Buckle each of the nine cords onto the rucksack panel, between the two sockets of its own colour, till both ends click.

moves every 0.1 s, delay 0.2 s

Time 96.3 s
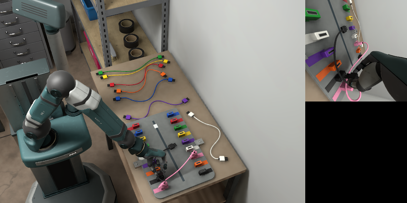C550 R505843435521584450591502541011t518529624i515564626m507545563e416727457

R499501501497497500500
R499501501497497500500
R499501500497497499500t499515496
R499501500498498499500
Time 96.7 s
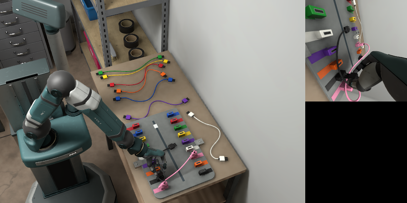C550 R505844435524582447589503545011t518529624i515564626m507545563e416727458

R499501500498499499500
R499501500499499500500
R500502500
R500503500
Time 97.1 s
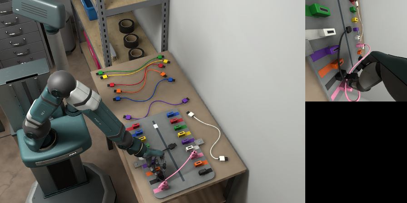C550 R504844435527579445588503548011t516529624i515564625m507545563e416727458

R500504500
R500503500
R500503500
R499503500500500499500
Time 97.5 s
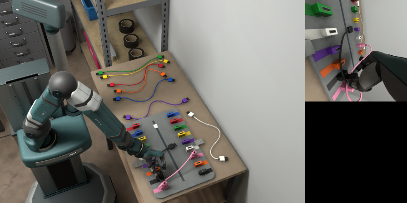C550 R504846435526580445588504548011t516529624i515564625m507545563e417728457

R499503500500500498500
R500503500500500498500
R500504500500501498500
Rt500519494i503481494
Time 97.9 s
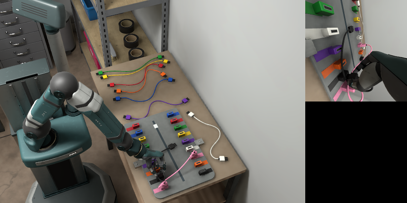C550 R504847435528579445588502548011t516529624i515564625m507545563e418728457

R500503500500500500500t501522493i504478492
Rt502525491i505475490
Rt502528489i505472488
Rt503530488i504469486
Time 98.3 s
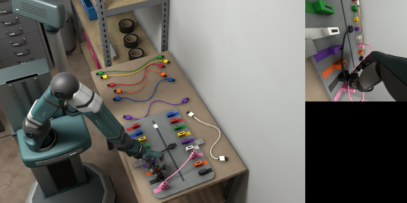C550 R504847435529578445588501547010t515529624i515564625m507545563e419729457

Rt502531487i501466484
hold
Rt504531487i505467485
R499503500500500500500
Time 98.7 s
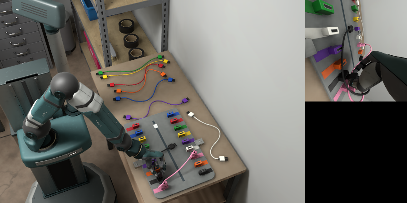C550 R504847435529578445588501547010t515530624i516564626m507545563e419729457

R499505500500501498500
R499507499500501497500
R499509499500501497500
R500511500
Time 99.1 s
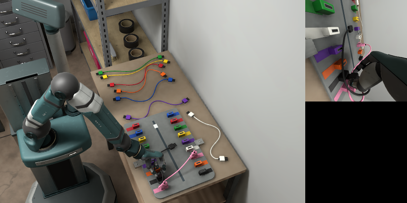C550 R504847435530578445588498547009t515530624i515564626m507545563e419729457

R500511500500500498500
R499511500500501498500
R500513499500501499500
R500514499500500499500
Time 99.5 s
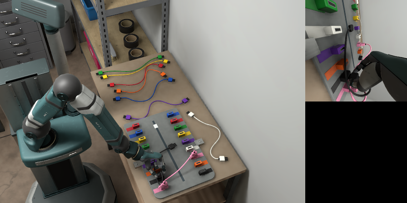C550 R504849435533576445589494546009t514531623i515565626m507545563e421730456

R500515499
R501515499501500500500
R501512500i507464484
hold
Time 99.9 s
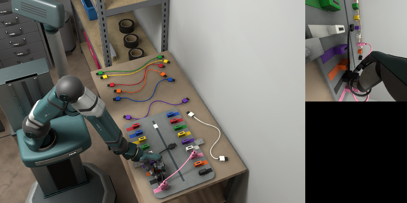C550 R504851435535575444589492545009t513532623i515566626m507545563e423732456

hold
R501508500t506528489i507465485
R501504500t504517495i504477492m500500502
R501503500t503499500i501496498m500499507
R501503500t502489501i500508499
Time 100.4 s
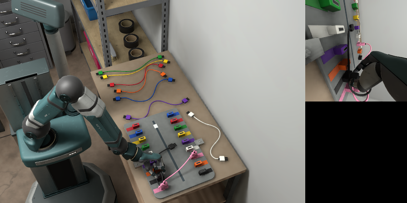C550 R504851435536575444589491545009t513532623i515566626m507545563e423732456

R500502500t502487501i500509499m499499509
R500498501t502487501i501509500
R497489505500499500500t500495500i500504500m500499503
R494482510501499500500i500500501m500500502
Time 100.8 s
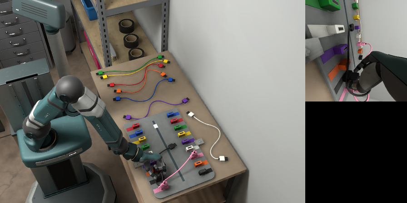C550 R504851435535576445589492545019t515524624i515571625m507543570e423732456

R495471512504501499500t500502500i500499500
R498463511508504498500m500501501
R502462508511507497500
R505465505514509496500
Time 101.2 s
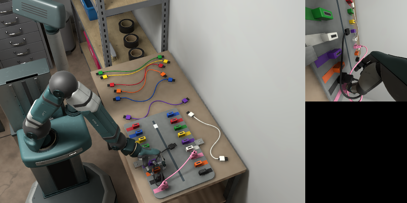C550 R502843438535577447589490545025t515519624i515575626m506543574e416727458

R507469503515510496500
R508473501515510496500
R508478501514510496500
R508482501514510497500
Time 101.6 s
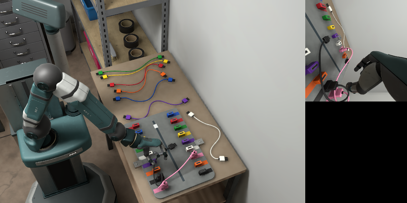C550 R504828441534584458593478531025t515520624i515575625m506544574e404721461

R507487501514510497500
R507489501515510496500
R507492501515510496500
R507494501514509496500
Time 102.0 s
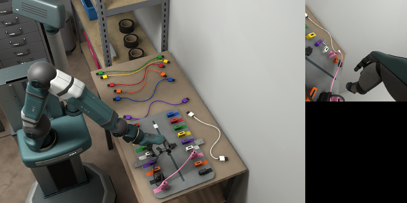C550 R507820442533590472594469511025t515520624i515575625m506544574e400720461

R507497501514509495500
R507498501515510495500
R507498501515510496500
R507498501515509496500
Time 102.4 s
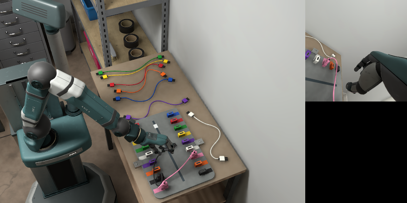C550 R511818443536592488592462490025t515520624i515575625m506544574e401720461

R506498501515509496500
R506498501515509496500
R507498501515509496500
R507499501515509496500
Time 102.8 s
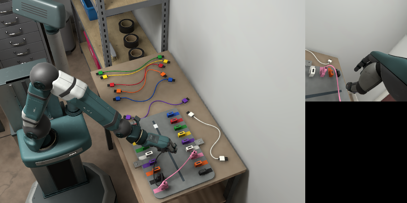C550 R514817444541591503587462468025t515520624i515575625m506544574e402720461

R506499501514508496500
R504499501512507496500
R503499500509505497500
R503499500507504498500
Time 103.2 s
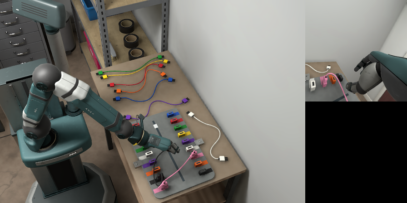C550 R517816446548586518579466449025t515520624i515575625m506544574e405721460

hold
hold
hold
B496500500
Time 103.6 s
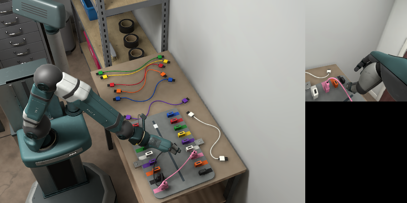C550 R518815446552582523575470441025t515520624i515575625m506544574e405722460

B484500500
B468500500
B454500501
B449500501
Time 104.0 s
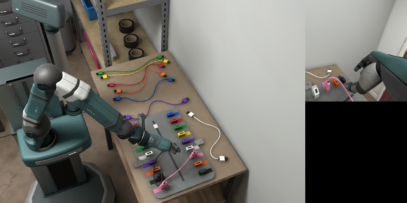C550 R518816448552582524575470441025t515520624i515575625m506544574e404722463

B450500501
B457500500
B471500500
B487500500
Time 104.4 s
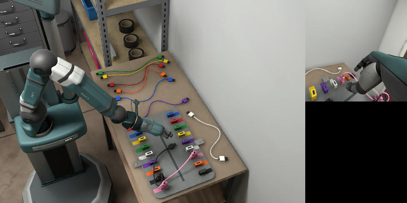C550 R510815468552582523575470441025t515520624i515575625m506544574e397722482

hold
hold
R500500501
hold
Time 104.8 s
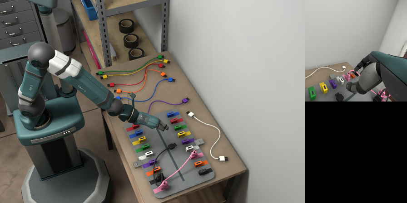C550 R507815475552582523575470441025t515520624i515575625m506544574e394722489

hold
hold
R500507499503502499500
R500514497506504498500
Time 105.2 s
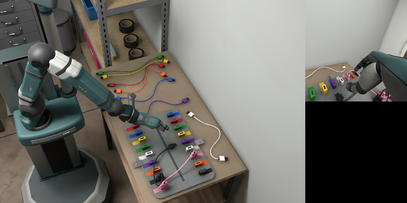C550 R507815475552582523575470441025t515520624i515575625m506544574e394722489

R501522495510506497500
R500529495513508497500
R500533494514509496500
R501534493515509495500
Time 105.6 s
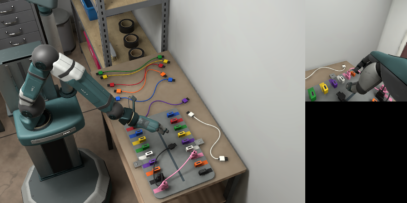C550 R507821474555579527571473435025t515520624i515575625m506544574e398724488

R501535493515510495500
R500536493515509496500
R500533494514509496500
R500529495513508496500
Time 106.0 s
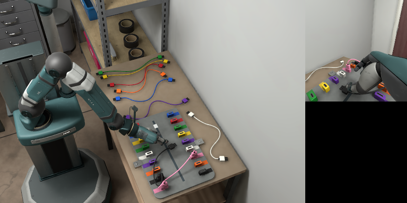C550 R508835472565568535559485421025t515520624i515575625m506544574e410731484

R500523496510506497500
R500516496507504498500
R500508497
R500502499501501499500
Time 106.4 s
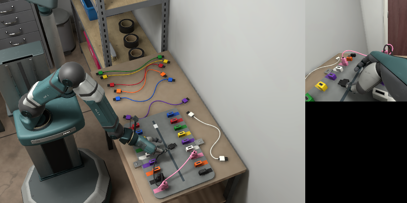C550 R508847470572557540550498413025t515520624i515575625m506544574e421740481

hold
hold
R505505503499499501500
R511510507499498501500
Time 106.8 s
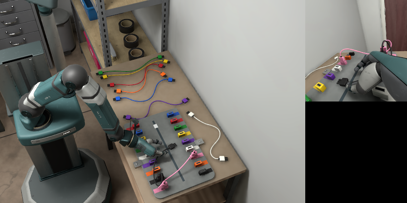C550 R509849470574554540548500412025t515520624i515575625m506544574e422742481

R517513510500497501500
R519514511500497501500
R515512510
R511508507500498500500
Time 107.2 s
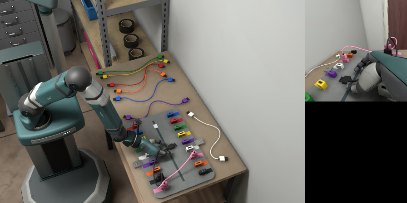C550 R513853472572555542550500413025t515520624i515575625m506544574e426745481

R506504503
R502501501
Rt499502500i500498500
Rt500508499i501492499m500500498
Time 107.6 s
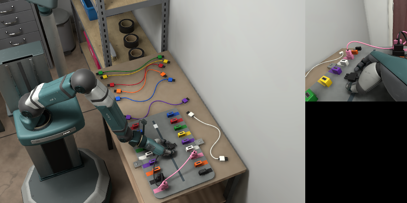C550 R518857475571556544552500415024t516520624i516574625m506544574e429749483

Rt501519496i502482496m500500497
Rt502530491i503472491m500500497
Rt502529490i503473490m500500497
Rt501521493i502480493m500500497
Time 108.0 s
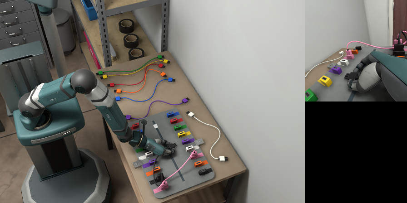C550 R518857475571556544552500415011t517529623i517565624m506544572e429749483

Rt500513497i502487497m500500497
Rt500509498i502491498m500500497
Rm500500497
Rm500500497
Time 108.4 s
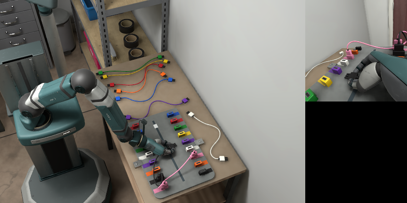C550 R518857475571556544553500415010t516529623i515565624m506544569e429749483

R500499500t500513497i501487497m500500497
R500489500499499500500m500500497
R501477499497499501500t501513497m500501498
R502464498495498502500
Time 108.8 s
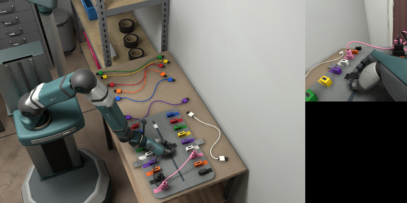C550 R518856475570556544553500415010t516529624i515565625m506544565e429749483

R504455497492496502500
R506457496488494504500
R508463494485493505500
R509471493484492506500
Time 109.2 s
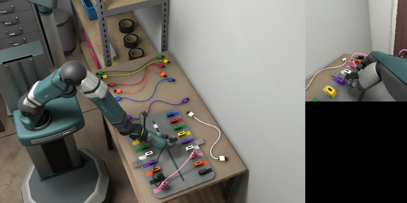C550 R519840474567562541556493418011t516529624i515565625m506545563e421740484

R509477493484492506500
R509480493484491505500
R509482493484491506500
R509482494485491506500
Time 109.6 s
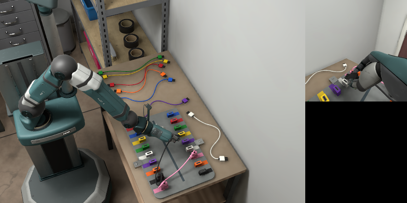C550 R523829471556576532567480428011t516529624i515565625m506545563e413733485

R509482494485491506500
R509483493485491505500
R510484493485490505500
R510485493485490506500
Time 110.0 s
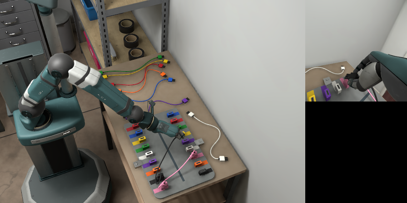C550 R526822468545587520578472444011t516529624i515565625m506545563e411731485

R510487493485490506500
R511490492485490505500
R512493491485490505500
R513495490485490506500
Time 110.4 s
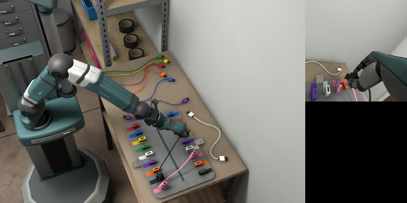C550 R530816464535593505588469464011t516529624i515565625m506545563e411731485

R514496489485490506500
R514499488485489506500
R515501488485489505500t502517495i503484495m500500499
R515502488486490505500t502515496i503485496
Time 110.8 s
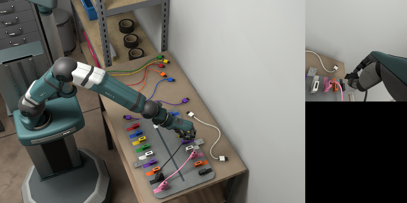C550 R536814459527596489595471485011t516529624i515565625m506545563e415734483

R514502487486490506500t502518494i503482494
R514502487486489506500t502521492i503479492
R515502487486489505500t502524491i503476491
R515503487486488505500t503527489i505473489
